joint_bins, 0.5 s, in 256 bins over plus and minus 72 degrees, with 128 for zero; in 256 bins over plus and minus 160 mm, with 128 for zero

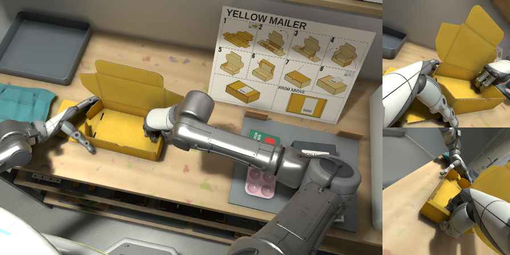R joints 47 43 -73 114 59 -49 -8, 501 -32 29, 2 -3 -100, 8 100 -3, 7, tips 16 37 133, 24 59 132, 6 60 130, -12 48 61. L joints -1 47 -35 117 58 -20 47, 485 161 32, -2 -87 -50, -100 3 0, 104, tips 9 11 132, 28 -155 105, 9 -149 124, -19 -157 105. Torso joints 803. Base. Camera 101 -188 969, 43 7 -90, 20 -98 2

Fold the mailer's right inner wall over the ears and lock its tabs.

131 125 126 127 127 121 131 1 127 121 132 128 131 129 128 130 130 128 128 128 128 128 128 128 128 128 128 255 128 128 128 128 128 128 128 128 128 128 128 128 128 128 128 128
